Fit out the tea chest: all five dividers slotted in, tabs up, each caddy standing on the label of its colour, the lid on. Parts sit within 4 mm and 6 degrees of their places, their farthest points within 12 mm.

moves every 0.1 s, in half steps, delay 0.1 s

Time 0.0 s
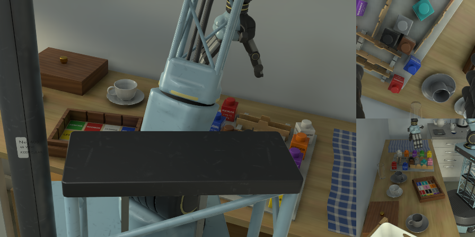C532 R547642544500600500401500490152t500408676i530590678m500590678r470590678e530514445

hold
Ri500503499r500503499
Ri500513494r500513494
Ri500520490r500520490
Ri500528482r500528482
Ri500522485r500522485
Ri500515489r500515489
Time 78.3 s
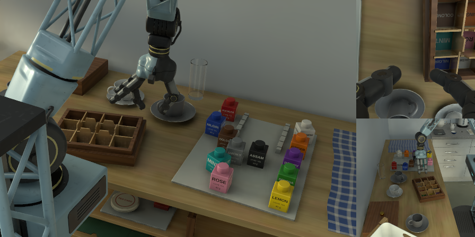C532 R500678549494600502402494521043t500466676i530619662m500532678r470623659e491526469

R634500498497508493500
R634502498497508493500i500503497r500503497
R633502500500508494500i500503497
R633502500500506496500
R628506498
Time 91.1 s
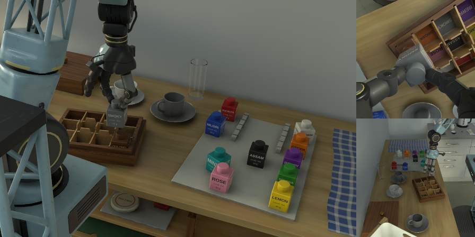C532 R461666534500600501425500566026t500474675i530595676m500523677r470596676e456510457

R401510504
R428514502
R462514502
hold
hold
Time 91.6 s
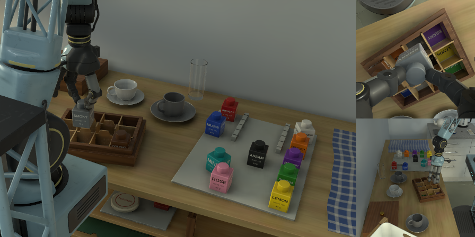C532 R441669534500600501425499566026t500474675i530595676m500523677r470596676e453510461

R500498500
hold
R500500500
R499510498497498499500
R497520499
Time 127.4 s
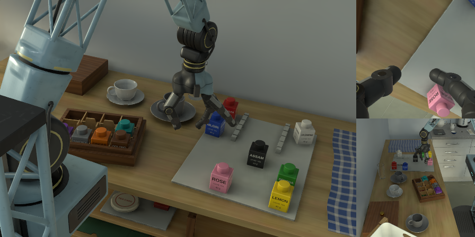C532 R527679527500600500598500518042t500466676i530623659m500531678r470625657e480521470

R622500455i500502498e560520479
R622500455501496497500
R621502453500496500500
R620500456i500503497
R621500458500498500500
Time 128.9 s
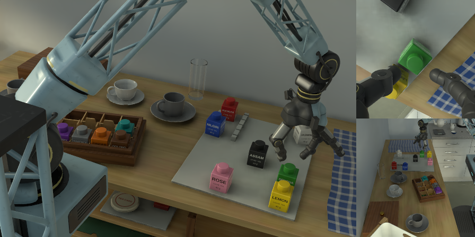C532 R594682502500600501598499522042t500466676i530623659m500532678r470625657e515539460

hold
R498512501
R498524501500498500500
R496538501
R499540503t500502500i500502498m500499500e520520503
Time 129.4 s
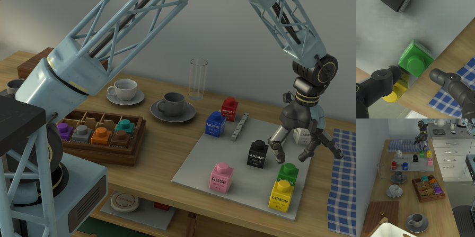C532 R594686502501600500597499523042t500466676i530623659m500532678r470625657e517541461

R498536501t500505500m500495500
R500526500t500508500m500492500
R500514500t500503500m500498500
Rt500504499i500502498m500495499r500498502
Rt500508498i500499501m500489497r500493506
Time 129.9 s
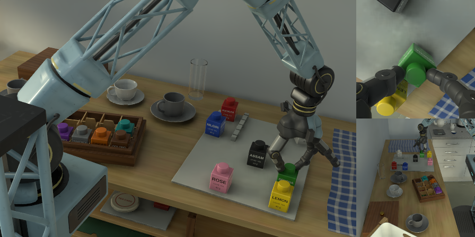C532 R594692502501600500597499523032t500472676i530621660m500526678r470624657e519544461

Rt500512496i500495504m500482494r500493506
Rt500511497i500492506r500492506
R499496498t500511497i500491506m500484495r500492506
R499480498i500492506r500492506
R498460501i500492505r500492505
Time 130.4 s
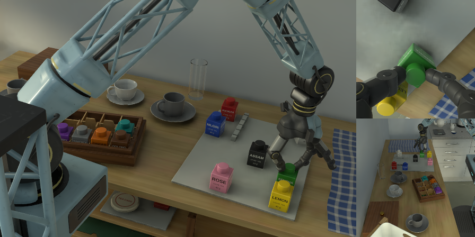C532 R594691502501600500597499523026t500474675i530611668m500523677r470613666e519543461

R490428506i500492505r500492505
R476406511i500496503r500492505
R446404521i500495503r500492505
R415418530i500497502r500492505
R394444541i500502499r500494503
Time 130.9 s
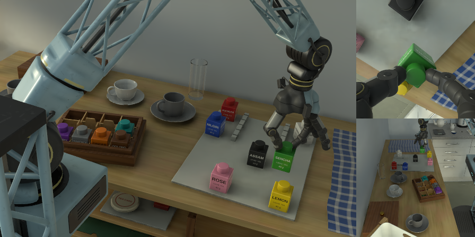C532 R584671506501600501597499523026t500475675i530601675m500523677r470601674e504531459

R385464546499498503500
R379482549499494503500
R378492549499492503500r500498500e439468504
R375498548500492500500e443472503
R377498547500492500500r500498501
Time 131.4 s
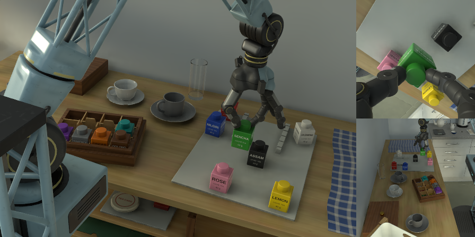C532 R553666518501600500596499527026t500475675i530606672m500523677r470596676e487521460

R377498547501492502500
R376498550499492503500
R377500547499492503500
R379500547501492502500
R379500547501492502500
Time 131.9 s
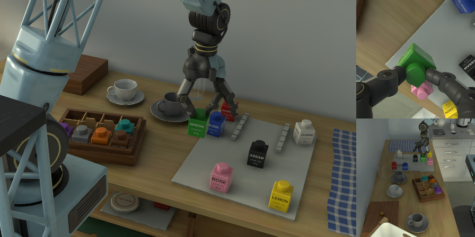C532 R522666530501600500594499534026t500475675i530606672m500523677r470595676e473516463

R377498547501490502500
R377498547500490500500
R377498547500492500500
R378498549501492502500
R378500549501492502500e472500517
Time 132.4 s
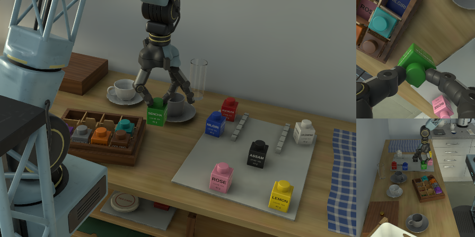C532 R490666542501600500591499541026t500475675i530606672m500523677r470595676e461514466

R379500547501492502500
R379500547501492502500
R378498549501492502500
R378500549500492500500
R379500547
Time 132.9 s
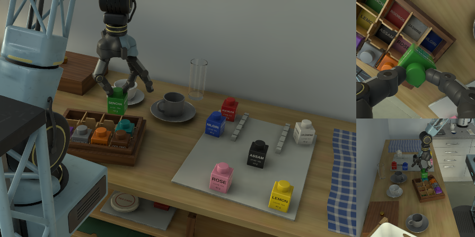C532 R459666554501600500588499547026t500475675i530606672m500523677r470595676e453514473

R379502547
R384506545
R394508543
R422512530
R450512519
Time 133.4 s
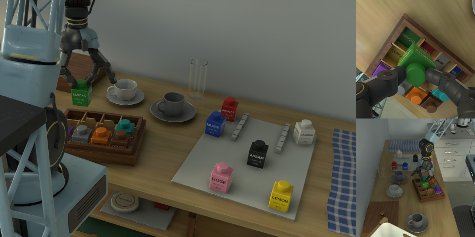C532 R432668565501600500588499548026t500475675i530606672m500523677r470595676e445518483

R479508508
R493502503
R500500500
hold
hold
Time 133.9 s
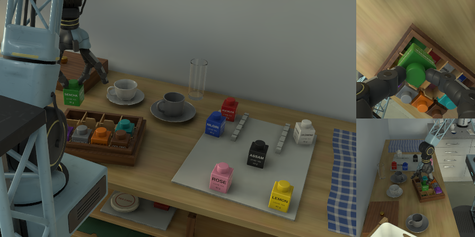C532 R429669566501600500588499548026t500475675i530606672m500523677r470595676e444519484

R502508499501498502500
R502518499501496502500e511508513
R502534499500496500500e511514524
R500544500
R497552499
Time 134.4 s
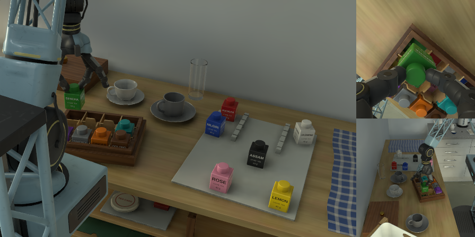C532 R429675566500600501587499550026t500475675i530606672m500523677r470595676e446521489

R499556498
R502560499
R502558499
R500548500
R500536500
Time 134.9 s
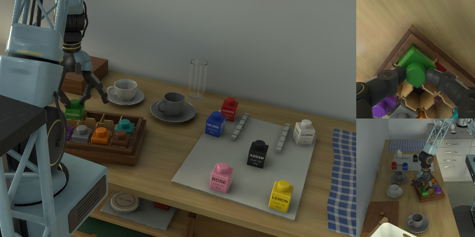C532 R429689566500600500587500550026t500475675i530606672m500523677r470595676e445527499

R500520500
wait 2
Rt500507498i500501499m500488496
R500502500t500502499i500501500m500496499
Rt500499500m500501500
Ri500501499
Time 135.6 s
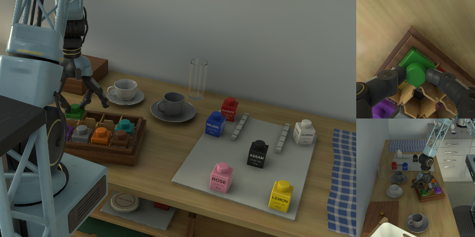C532 R429691566500600501587499550027t500474675i530605672m500524677r470595676e445528500

R499500498t500499500m500501500
R499496498t500499500i500499501
R502484499t500496500i500498502m500502500
R507466495t500497500i500499501
R536448482t500495500i500504497m500505500r500505497
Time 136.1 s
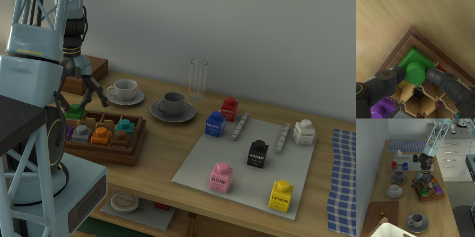C532 R429688566500600501587499550033t500471675i530604673m500527678r470595676e445527498

R567442463t500496500i500511493r500517491
R598454447t500496500i500512491m500504500r500522486
R612472440i500510493r500518488
R617486438498502501500i500513490r500513490e549480445
R619494435498504501500r500509493e550484451
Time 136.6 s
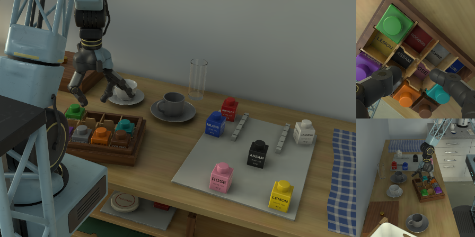C532 R453679554500600501587499550042t500466675i530616665m500532678r470618662e454519481

R620498434i500509493r500506495e545488455
R619500435499504498500r500504497e540490459
R617500436499504498500i500503497
R619500437499504498500i500502498
R619500435498504501500
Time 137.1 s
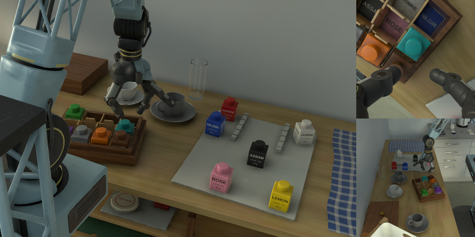C532 R483678537500600501588499547042t500466675i530624657m500532678r470625657e465516470

R619500435498504501500
R619500435499504498500
R619502437499504498500
R617500438499504498500
R619500437499504498500
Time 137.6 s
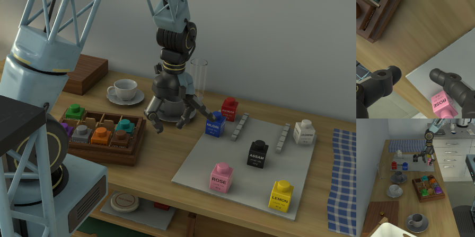C532 R513679521500600501590500544042t500466675i530624657m500532678r470625657e476517462

R619500437499504498500e550510468
R619500435500504500500
R619500437500504500500
R619500435499504498500
R617500438499504498500
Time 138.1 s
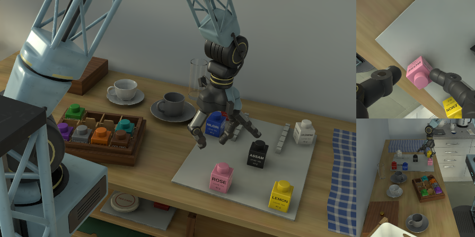C532 R544679505500600501591500541042t500466675i530624657m500532678r470625657e490520454

R619502435
R621502436
R617504436499502498500
R612506440e557532470
R603508445
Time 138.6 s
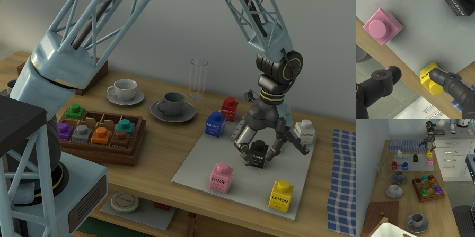C532 R574679489500600500592500539042t500466675i530624657m500532678r470625657e504527447

R579512459
R550514474
R522510490
hold
hold
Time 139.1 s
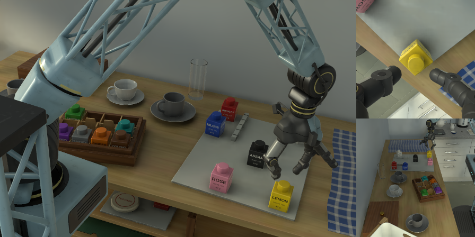C532 R586682482500600500592500539042t500466675i530624657m500532678r470625657e511532444

hold
hold
R500512500
R500526500500498500500
R500538500
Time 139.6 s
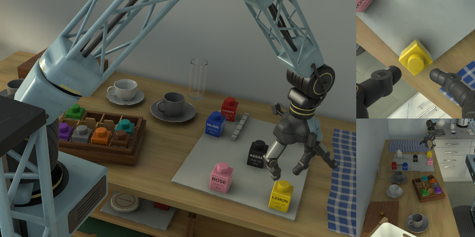C532 R586684482500600500592499539042t500466675i530624657m500532678r470625657e513533445

R500542500m500499500
R498538501t500504500m500495500
R498528501t500507500m500492500
R500514500t500510501m500490501
Rt500502500i500499501m500496499r500499501
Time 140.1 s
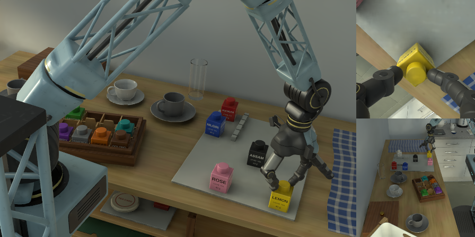C532 R586692482500600500592500540031t500472675i530624657m500526678r470625657e517537446

Rt500504499i500494505m500491497r500496503
Rt500507497i500493506m500486494r500492506
Rt500509497i500492506r500492506
R500496500t500511496i500492506m500485495r500492506
R500482500t500511497i500492506r500492506
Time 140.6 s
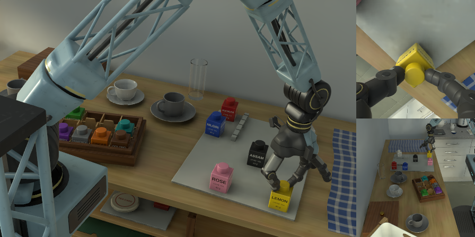C532 R586692482500600500592500540026t500473675i530616664m500522677r470616664e517537446

R498462501i500492505r500492505
R491432504i500492505r500492505
R476408509i500492505r500492505
R448404522i500492505r500492505
R419418535i500492505r500492505
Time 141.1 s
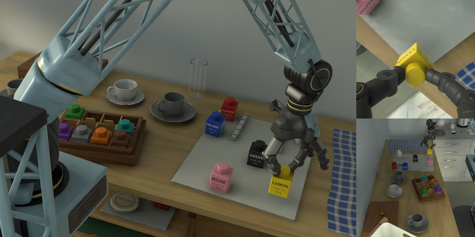C532 R581675484501600501592499540026t500474675i530604672m500523677r470604672e505527445

R397444544i500492504r500492504e421450500
R388464549501496502500
R385482551501494502500
R383492552499494503500i500497501r500498501
R381496552498492501500
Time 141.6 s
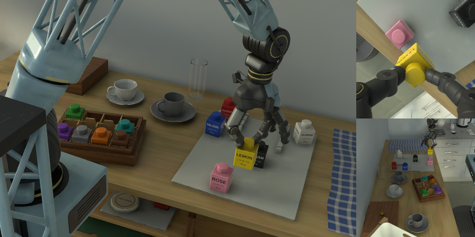C532 R553666496501600501591499542026t500474675i530596676m500523677r470596676e486517446

R381498552500492500500
R380498550501492502500
R380500550501492502500
R383500552501492502500
R383500552501492502500
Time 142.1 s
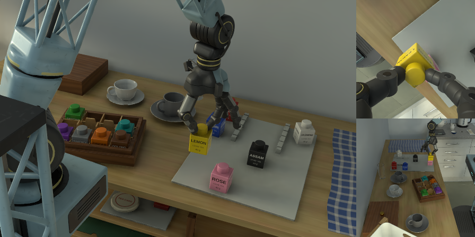C532 R523666509501600501587499549026t500474675i530594676m500523677r470595676e471512450

R383498552501492502500
R383498552501492502500e464492507
R383498552501492502500e469494510
R382500550499492503500e471496513
R383500552501492502500e472498517
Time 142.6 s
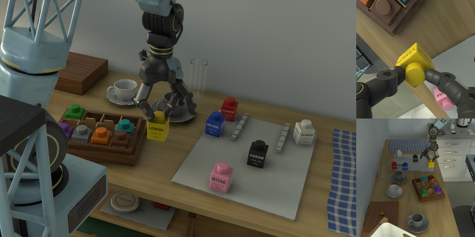C532 R493666522501600500584499555026t500474675i530594676m500523677r470595676e461510453

R381500552501492502500
R383498552501492502500
R383500552501490502500
R383500552501492502500
R383500552501494502500
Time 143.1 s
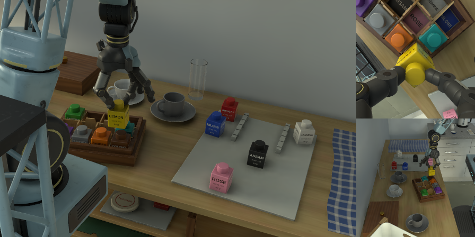C532 R462666536501600500579499561026t500474675i530594676m500523677r470595676e455510459

R383500552501496502500
R383502552
R388504549
R399508545e488516547
R425512533e494516541
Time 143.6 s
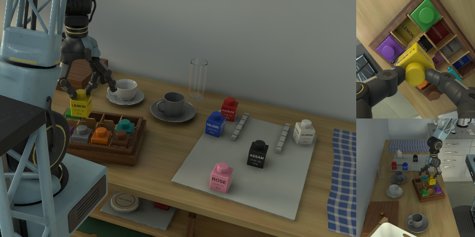C532 R434667548501600500578499562026t500474675i530594676m500523677r470595676e450513471

R452514521
R478508509
hold
hold
hold
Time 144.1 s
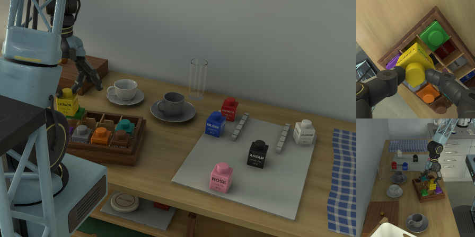C532 R427669551500600501578500562026t500474675i530594676m500523677r470595676e449515475

hold
R501510502500498500500
R503520501498498501500
R503534501
R501540502
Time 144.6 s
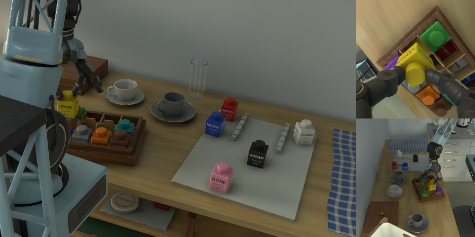C532 R427673551500600500578500563026t500474675i530594676m500523677r470595676e450516478

R500550500
R500554500
R500558500
R500556500
R500548500
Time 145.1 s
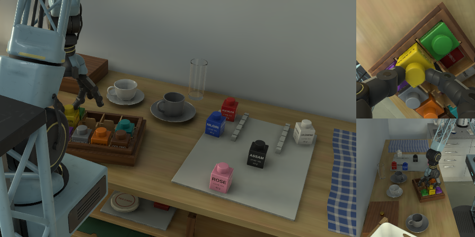C532 R427687551500600500578501563026t500474675i530594676m500523677r470595676e450522490

R501536497
R501518497
hold
R500500500
hold
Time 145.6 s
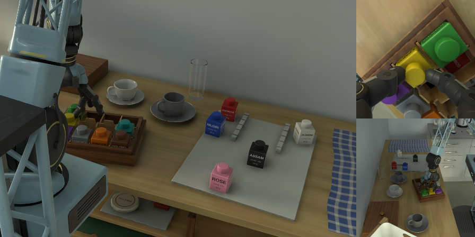C532 R427692551500600500578500563027t500473675i530594676m500524677r470595676e450525493

hold
R500502500t500505498m500493498
Rt500501500m500499500
Rt500499500m500501500
Rt500499500
Rt500499500m500501500
R500498500t500498500m500501500
R500482500t500497500m500503500
R508462499m500502500
R540446493t500495500i500506497m500505500r500505497e526474449
R579444487i500516491r500517491e540472437
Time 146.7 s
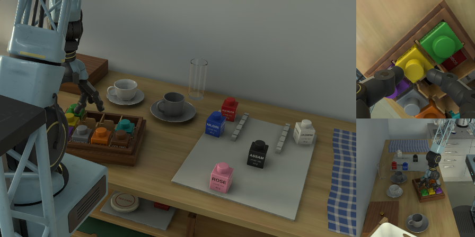C532 R430685551500600500578500563035t500469675i530595676m500527677r470596676e452521488

R612456485i500517491m500504501r500522486e548478441
R626472482500502500500t500498501i500516490r500518488e550486451
R632488481500504500500i500514491r500513490
R634496481500506500500i500512491m500501500r500509493
R634498481499508498500i500509493r500506495
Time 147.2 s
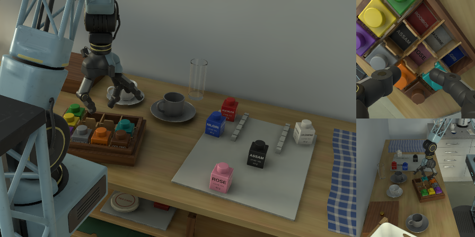C532 R461678546499600501579500561042t500466676i530620661m500531678r470621660e464518475

R634500481499510498500i500504496r500504497
R633500479499508498500i500505496
R636500480500508500500
R634500481499508498500e557514480
R634500481499510498500i500501499
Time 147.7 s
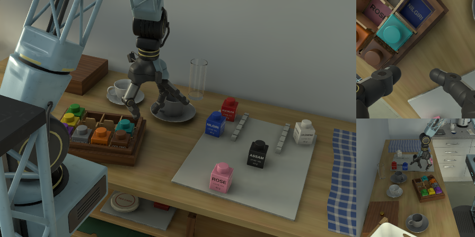C532 R495678541499600500583500555043t500466676i530625657m500532678r470625657e477520470

R634502481499510498500
R634500481501508497500
R631500479501508497500
R634500481502508499500
R634500481500508500500e563530484
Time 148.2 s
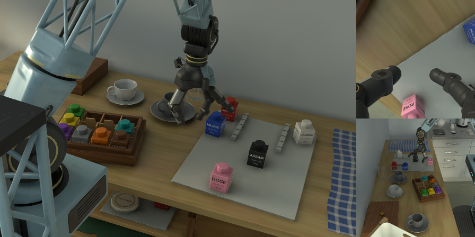C532 R529678536500600501587500549043t500466676i530625657m500532678r470625657e492525466

R636502480499508498500e563532486
R634502481
R632502481501504497500
R627506483
R616508483
